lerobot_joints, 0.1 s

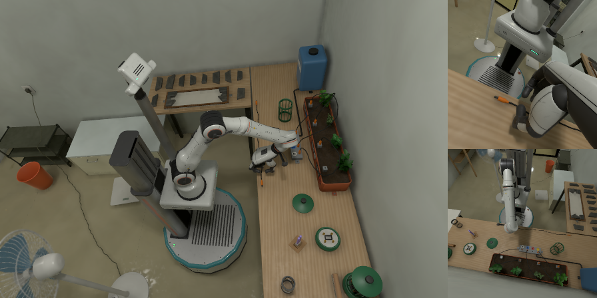R joints -17 29 101 -142 -102 49, 456 119 58, 3 -9 -100, -100 2 -3, 9, tips 24 45 154, 25 89 156, 9 62 105, -14 57 94, -30 55 84. Torso joints 477. Base. Camera 503 -638 1402, -18 55 -81, 98 10 -14
{"j1.pos": -17.1, "j2.pos": 29.3, "j3.pos": 101.2, "j4.pos": -141.9, "j5.pos": -101.9, "j6.pos": 49.2, "grip.pos": 6, "thumb_x.pos": 24.2, "thumb_y.pos": 45.2, "thumb_z.pos": 154.5, "index_x.pos": 24.8, "index_y.pos": 88.6, "index_z.pos": 156.5, "middle_x.pos": 9.2, "middle_y.pos": 61.9, "middle_z.pos": 104.8, "ring_x.pos": -14.3, "ring_y.pos": 56.9, "ring_z.pos": 93.9, "little_x.pos": -30.3, "little_y.pos": 55.5, "little_z.pos": 84.2, "t1.pos": 477.5, "forward.pos": 0.0, "left.pos": 0.0, "turn_left.pos": 0.0}

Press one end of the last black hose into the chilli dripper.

{"j1.pos": -20.6, "j2.pos": 31.9, "j3.pos": 100.5, "j4.pos": -146.9, "j5.pos": -102.9, "j6.pos": 52.8, "grip.pos": 6, "thumb_x.pos": 24.8, "thumb_y.pos": 44.5, "thumb_z.pos": 154.5, "index_x.pos": 24.7, "index_y.pos": 87.8, "index_z.pos": 156.4, "middle_x.pos": 9.2, "middle_y.pos": 62.1, "middle_z.pos": 105.1, "ring_x.pos": -14.4, "ring_y.pos": 56.9, "ring_z.pos": 93.8, "little_x.pos": -29.9, "little_y.pos": 55.4, "little_z.pos": 84.3, "t1.pos": 477.5, "forward.pos": -0.1, "left.pos": 0.0, "turn_left.pos": 0.0}
